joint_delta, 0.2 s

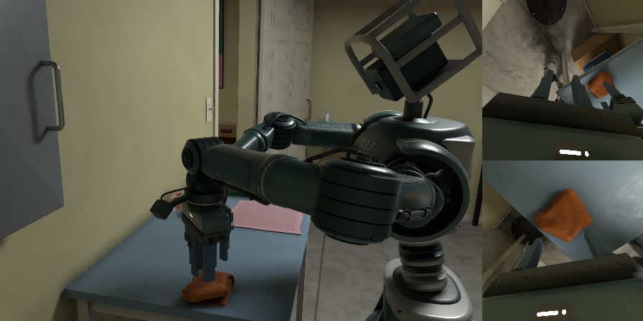R joints 98 -15 -108 61 -76 80 -78, 450 129 93, 2 -8 -100, -48 -88 6, 79. L joints 128 67 -123 114 -77 86 -98, 401 322 189, 1 0 -100, 64 -77 1, 36. Torso joints 459. Base. Camera 189 956 561, 22 -94 -25, -97 -23 2

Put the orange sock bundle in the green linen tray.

R505525494531507481659509 B500500500
